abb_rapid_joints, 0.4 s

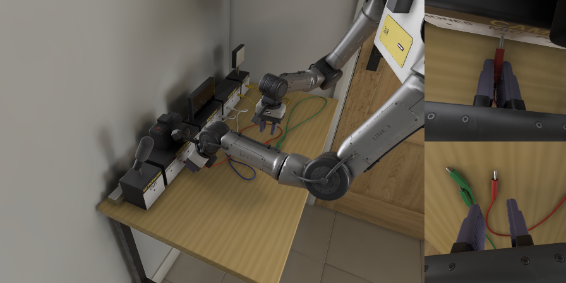R joints 17 17 -48 107 25 -105 -20, 377 -74 852, 0 0 -100, 96 -30 0, 30. L joints 28 12 -33 73 19 -62 11, 617 133 824, 48 -15 -87, -30 -96 0, 8. Torso joints 531. Base. Camera 413 824 1493, 15 -77 -62, -98 -17 -2
T_ROB_R: MoveAbsJ [17.3,16.8,-47.9,107.0,24.9,-105.1,-20.5], vmax, fine, tool0;
T_ROB_R: g_MoveTo 30.3;
T_ROB_L: MoveAbsJ [28.0,11.8,-33.1,72.6,18.7,-61.9,10.8], vmax, fine, tool0;
T_ROB_L: g_MoveTo 8.1;
Set_torso [531.4];
Set_base [0.0,0.0,0.0];

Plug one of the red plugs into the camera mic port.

T_ROB_R: MoveAbsJ [17.4,16.8,-47.9,106.9,24.9,-105.0,-20.5], vmax, fine, tool0;
T_ROB_L: MoveAbsJ [29.8,10.8,-33.2,69.8,19.0,-61.2,10.2], vmax, fine, tool0;
T_ROB_L: g_MoveTo 0.4;
Set_base [-0.1,0.0,0.0];
